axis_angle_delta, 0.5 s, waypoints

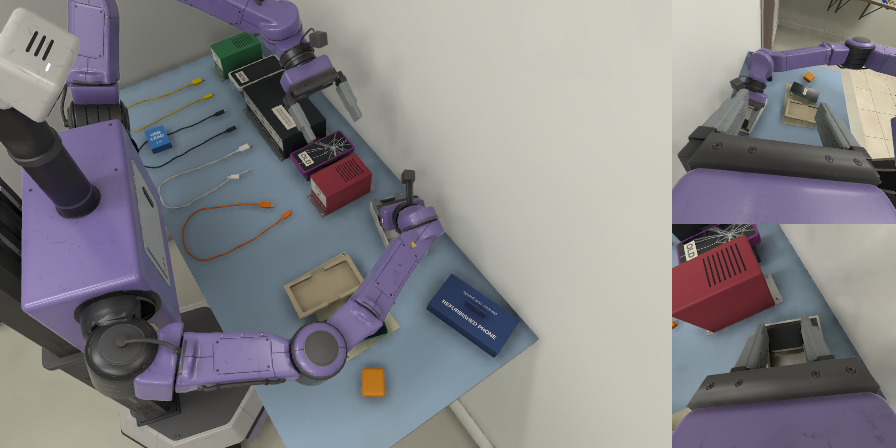R 623 39 49, 1 76 -66, 100 -1 0, 46. L 500 76 320, 22 -84 -50, -97 -26 1, 94. Base. Camera 300 -546 1023, 17 50 -85, 95 -31 0

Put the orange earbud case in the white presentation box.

right position: 0.0 0.0 0.3; gripper: 6.1
base: 0.0 0.0 0.0
